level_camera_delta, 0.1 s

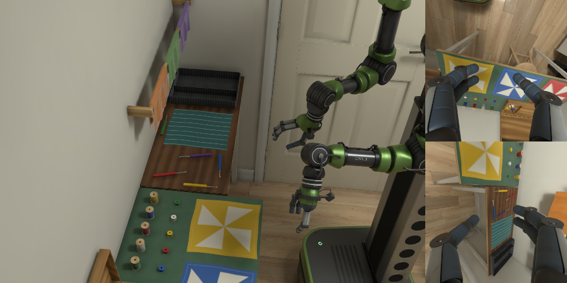R 258 1241 1359, -71 70 -2, -70 -71 -2, 59, tips 0 -39 145, 12 37 147, -12 37 147. L 275 1283 1029, -18 98 0, 4 1 -100, 59, tips 0 39 146, 12 -38 146, -12 -38 146. Base. Camera 1506, 0 68 74, 100 0 0

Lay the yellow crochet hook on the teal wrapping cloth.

R499501502500500500501t500500500i500501500m500501500 L499500502500500500501t500500499i500500500m500500500 B521481493
